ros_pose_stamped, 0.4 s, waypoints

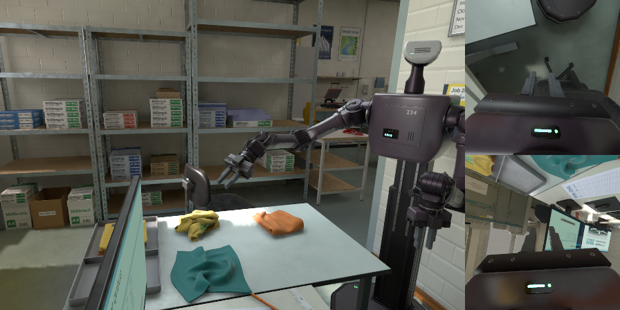R 804 -326 303, 87 12 -47, -26 93 -25, 26. L 415 222 163, 0 0 -100, -73 68 0, 26. Base. Camera 1439 476 662, -63 -74 -24, -77 64 2
right_pose: {position: {x: 0.8043, y: -0.3256, z: 0.3028}, orientation: {x: -0.179, y: 0.839, z: -0.039, w: 0.513}}
right_gripper: {position: 0.0258}
left_pose: {position: {x: 0.4148, y: 0.2219, z: 0.1630}, orientation: {x: -0.398, y: 0.917, z: -0.001, w: 0.001}}
left_gripper: {position: 0.0263}
base: {forward: 0.0000, left: 0.0000, turn_left: 0.000}

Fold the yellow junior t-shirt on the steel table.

right_pose: {position: {x: 0.8042, y: -0.3883, z: 0.3125}, orientation: {x: -0.027, y: 0.843, z: -0.080, w: 0.531}}
left_pose: {position: {x: 0.4149, y: 0.2218, z: 0.1630}, orientation: {x: -0.398, y: 0.917, z: 0.000, w: 0.001}}
